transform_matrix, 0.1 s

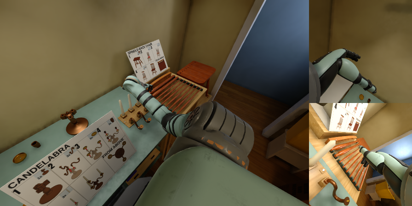R 440 -535 185, -13 -17 -98, 8 -98 16, 0, tips 54 80 67, 19 67 88, 4 71 93. L 468 222 618, 68 -58 -44, -69 -71 -13, 81, tips 13 10 103, 18 -89 104, 3 -89 105. Base. Head -54 45. Camera 55 -66 730, 39 -57 -72, -81 -59 2
right matrix: 0.989 0.076 -0.127 0.440 0.054 -0.984 -0.172 -0.535 -0.138 0.163 -0.977 0.185; gripper: 0.000; thumb: 0.054 0.080 0.067; index: 0.019 0.067 0.088; middle: 0.004 0.071 0.093
left matrix: 0.233 -0.692 0.683 0.468 -0.396 -0.709 -0.584 0.222 0.888 -0.135 -0.439 0.618; gripper: 0.081; thumb: 0.013 0.010 0.103; index: 0.018 -0.089 0.104; middle: 0.003 -0.089 0.105
base: 0.000 0.000 0.000
head: -0.942 0.785

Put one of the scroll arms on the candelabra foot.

right matrix: 0.989 -0.009 -0.147 0.431 -0.031 -0.988 -0.153 -0.535 -0.144 0.156 -0.977 0.175; thumb: 0.054 0.081 0.066; index: 0.019 0.068 0.088; middle: 0.004 0.072 0.094
left matrix: 0.233 -0.692 0.683 0.468 -0.396 -0.709 -0.584 0.222 0.888 -0.134 -0.439 0.618
